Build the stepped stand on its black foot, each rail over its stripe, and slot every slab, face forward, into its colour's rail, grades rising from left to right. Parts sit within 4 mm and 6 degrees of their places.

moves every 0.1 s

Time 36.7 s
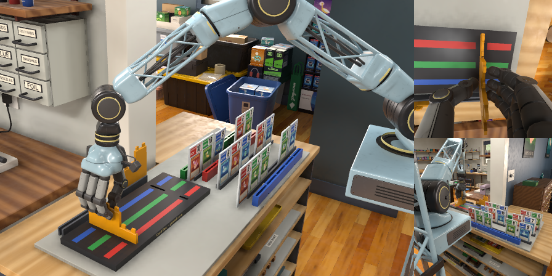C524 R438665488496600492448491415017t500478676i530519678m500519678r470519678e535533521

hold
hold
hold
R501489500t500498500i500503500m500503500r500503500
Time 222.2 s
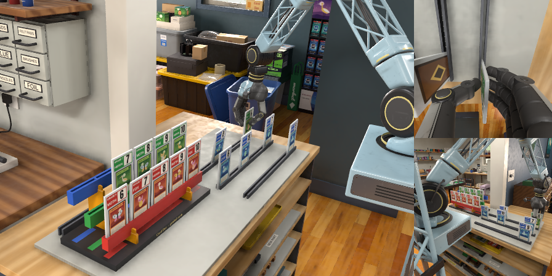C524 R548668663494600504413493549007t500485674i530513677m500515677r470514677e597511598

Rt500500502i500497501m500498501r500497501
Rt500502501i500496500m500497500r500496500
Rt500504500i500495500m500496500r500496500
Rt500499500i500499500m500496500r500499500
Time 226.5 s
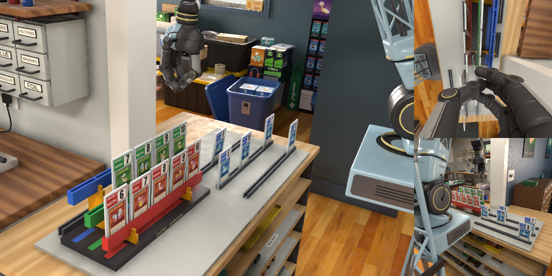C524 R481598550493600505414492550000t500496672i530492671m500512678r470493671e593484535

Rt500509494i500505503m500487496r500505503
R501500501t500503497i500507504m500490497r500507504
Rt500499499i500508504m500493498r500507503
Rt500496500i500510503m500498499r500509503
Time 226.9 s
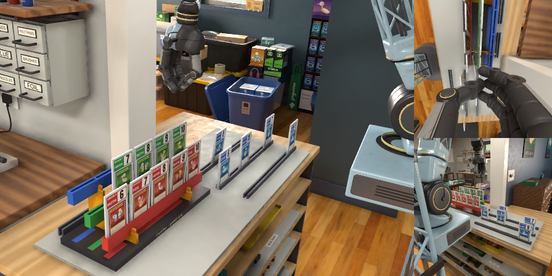C524 R481598550493600505414492550000t500492673i530500675m500511678r470500675e593484535

R500500500t500488501i500517503m500508500r500516503
Rt500481502i500520502m500515501r500520502
Rt500482502i500519501m500515500r500519501
hold
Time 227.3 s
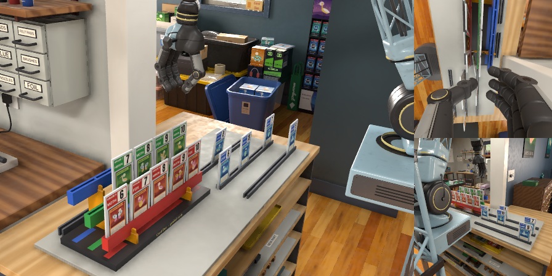C524 R481598550493600505414492550026t500475675i530521678m500524678r470521678e593484535

Rt500495501m500503500
hold
hold
Rt500501500
Rm500499500
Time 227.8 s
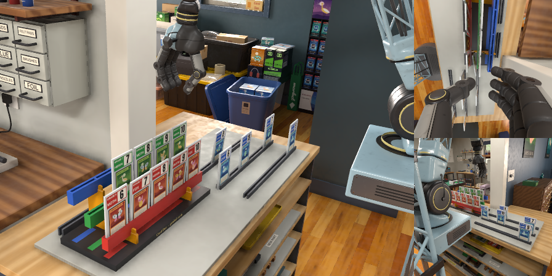C524 R481598550493600505414492550030t500472676i530525678m500526678r470525678e593484535

hold
Rt500501500
hold
R500498500m500498499r500499500
R500490500t500504500i500497500m500496499r500497500
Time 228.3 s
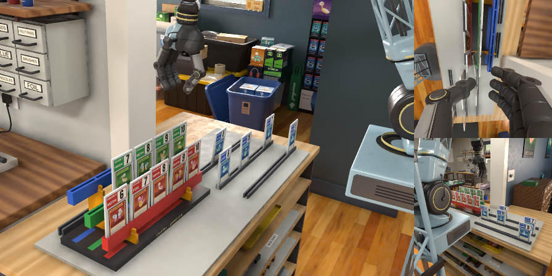C524 R481597550493600505414492550029t500473676i530525678m500525678r470525678e593484535

R501481501t500506499m500496499
R507476506t500500501i500500501m500500501r500500501
R516478513t500500501i500501500m500501500r500500501
R528490524t500510497i500494499m500495499r500494499
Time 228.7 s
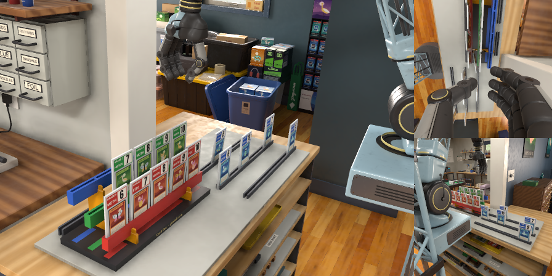C524 R484589552493600505414491550024t500475676i530524678m500523678r470523679e598481534

R538505533t500501500i500499500m500499500r500498500
R543518539i500499500
R544524541r500502500
R544528540
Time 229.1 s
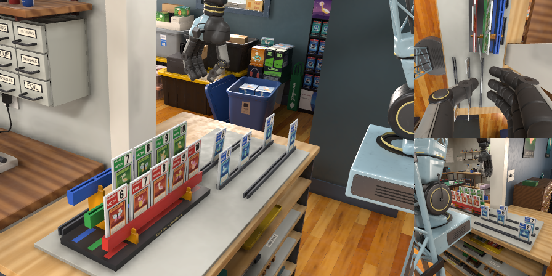C524 R502594567492600504414491550020t500477676i530521678m500521678r470521678e609478535

R544530539500500499500
R544532538
R542534537500500499500
R540537536
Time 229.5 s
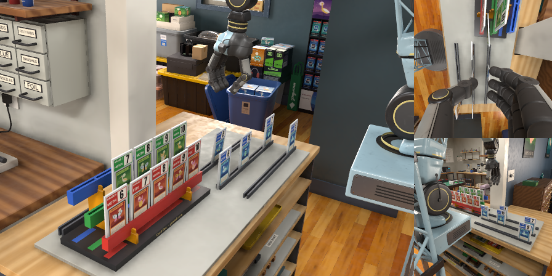C524 R520608583493600504414492550021t500477676i530521678m500521678r470522678e614477537

R538541534
R534547531
R529551526
R521553519
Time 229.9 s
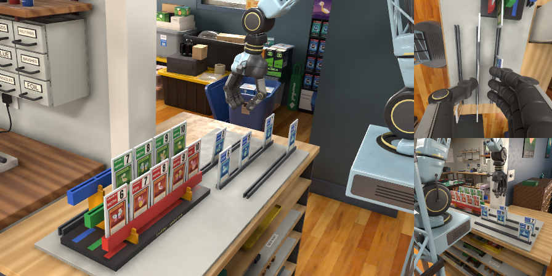C524 R535627595493600503414493550021t500477676i530521678m500521678r470522678e610479545

R514552512
R508541506
R503529502
R500515500
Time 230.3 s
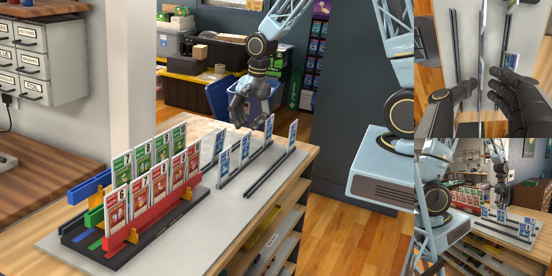C524 R540645599494600503414493550021t500477676i530521678m500521678r470522678e602484554

R500507500
R500502500
hold
hold
hold
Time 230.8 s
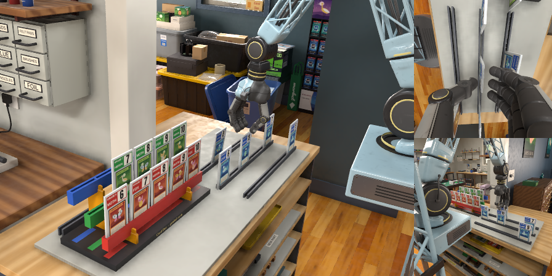C524 R540647599494600504414493550021t500477676i530521678m500521678r470522678e600485555

hold
R501511501
R501523503500501499500t500502500i500499500m500498500r500498500
R500536503t500505500i500496500m500495500r500495500
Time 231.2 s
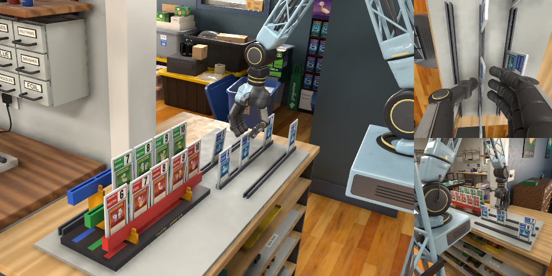C524 R540654599494600504414493551020t500477676i530521678m500521678r470521678e597487557

R500541501
R501536500t500502500i500499500m500499500r500499500
R500525500t500510496i500495498m500495498r500495498
R500512500500500501500t500502500i500498500m500497500r500497500
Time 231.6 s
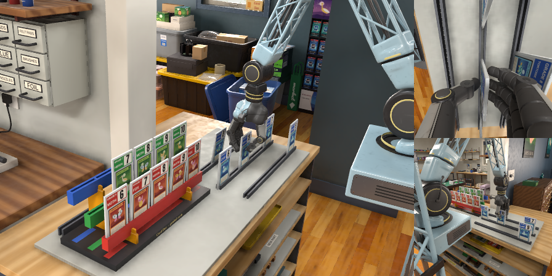C524 R540667599495600503414494551008t500484674i530516677m500516677r470516677e587494565

Rt500503501i500497501m500496501r500496501
Rt500501502i500498501m500497501r500497501
Rt500503501i500496500m500495500r500495500
Rt500505500i500495500m500494500r500494500
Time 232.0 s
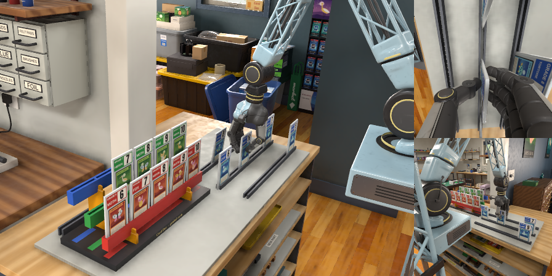C524 R540667599494600503414493551004t500485676i530514678m500513678r470513678e587495565

Rt500500499i500495500m500499500r500499500
Rt500500499i500495500
Rt500508497i500498499m500495498r500495498
Rt500520492i500493497m500489496r500489496
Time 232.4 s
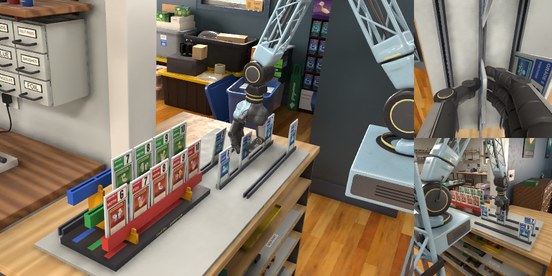C524 R540667599494600503414493551002t500486676i530511678m500511678r470511678e587495565

Rt500529485i500488494m500484493r500483493
Rt500531483i500485493m500482492r500482492
hold
Rt500529483i500485493
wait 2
R500489500
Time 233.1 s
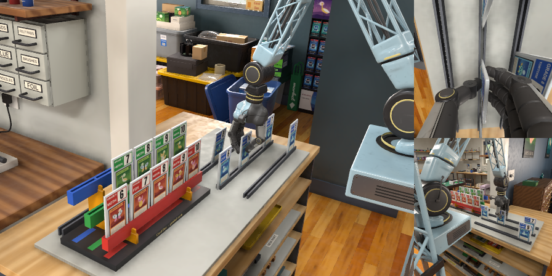C524 R540667599494600504414493551000t500488675i530510678m500510678r470511678e587495565

R500477499
R498461498
R494449495
R486442491
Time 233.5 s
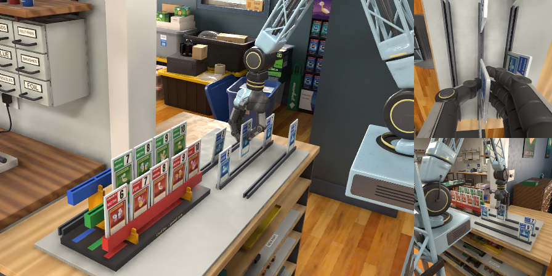C524 R539653599494600504414493551000t500488675i530510678m500510678r470510678e596487557

R480441486
R472444482
R466448478
R460454475500500500500
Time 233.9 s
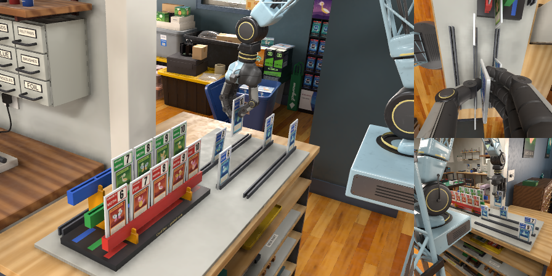C524 R528629592494600504414493551000t500488675i530510678m500510678r470510678e605481545

R457458472
R454463470
R452466469500500501500
R451470469
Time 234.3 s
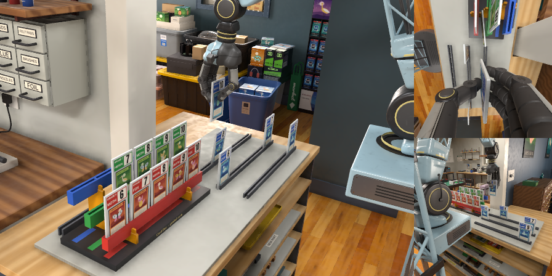C524 R511614581494600504414492551000t500488675i530510678m500510678r470510678e603480539

R450472468
R448476467501500500500
R448484466501501501500
R451500468
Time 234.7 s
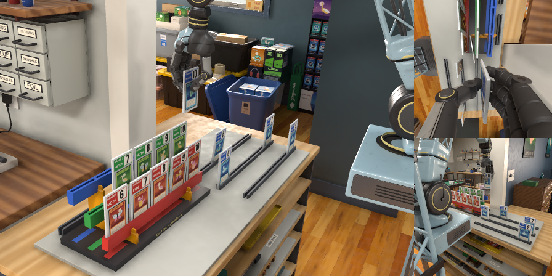C524 R486603566493600506415491551000t500488675i530510678m500510678r470510678e593484537

R457515473
R469533481
R481543487
R492539494
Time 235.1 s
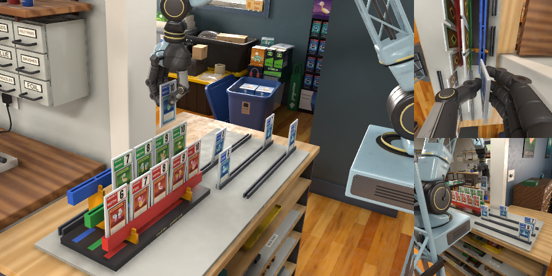C524 R472614558493600506415491552000t500488675i530510678m500510678r470510678e579491537

R498529499
R501517501
R501509501
R501504501t500528484i500484492m500481491
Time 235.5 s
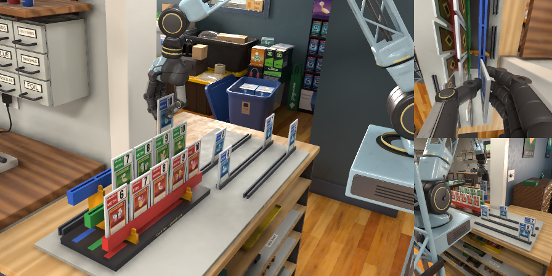C524 R471623557493600506415491552000t500488675i530510678m500510678r470510678e575494538

R501502501
hold
hold
R500500500
R499500500
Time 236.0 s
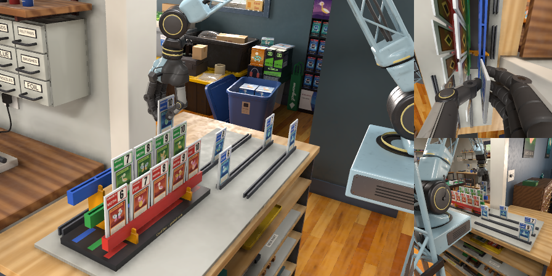C524 R471624557493600506415491552000t500488675i530510678m500510678r470510678e575494538

R497501499
R498503499
R499505500
R500505501
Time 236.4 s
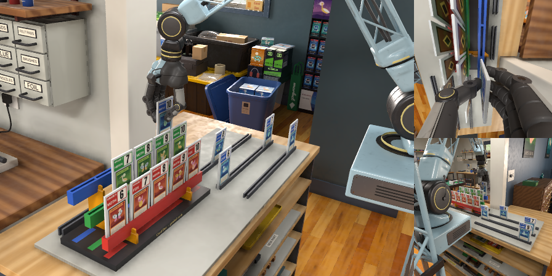C524 R470625557493600506415491552000t500488675i530510678m500510678r470510678e574495538

R500505500
R501505500
R501505500
R500505500
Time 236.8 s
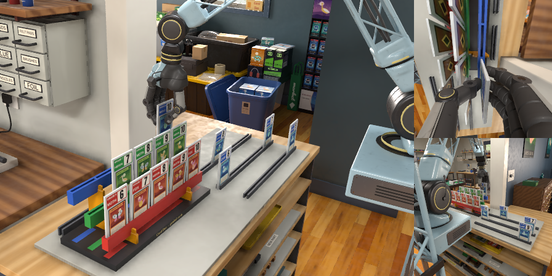C524 R470627557493600506415491552000t500488675i530510678m500510678r470510678e573495538

R500506500
R500506500
R500505500
R500504500
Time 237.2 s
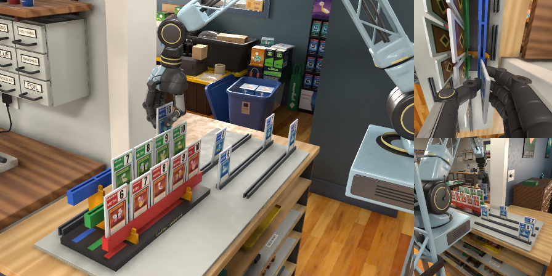C524 R470630557493600506415491552000t500488675i530510678m500510678r470510678e572496538

R500504500
R500503501
hold
hold
hold
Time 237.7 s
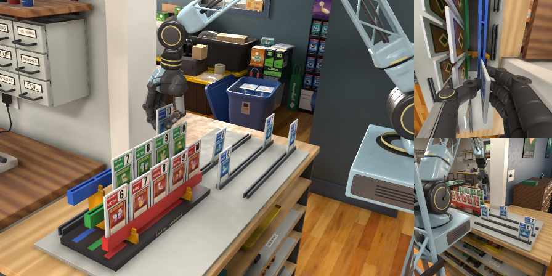C524 R470631557493600506415491552000t500487676i530511678m500511678r470511679e571497539

Rt500515494i500492497m500490496r500491497
Rt500501500i500499500m500499500r500499500
Rt500499500i500501500m500501500r500501500
R500500500500499499500
Rt500500499i500501499m500501499r500501499
R500501500500500500500t500500499
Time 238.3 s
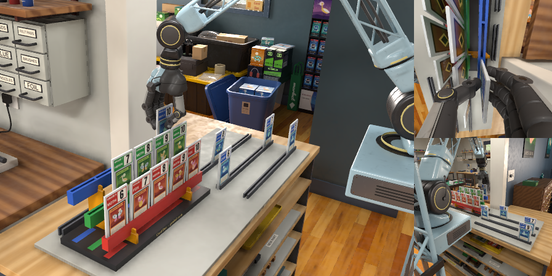C524 R470631557493600506414491551004t500485676i530513678m500513678r470513678e571497539

R501500500t500496499i500505499m500505499r500505499
Rt500494500i500506500m500506500r500506500
Rt500494500i500504501m500505500r500505500
Rt500497500m500502500r500502500
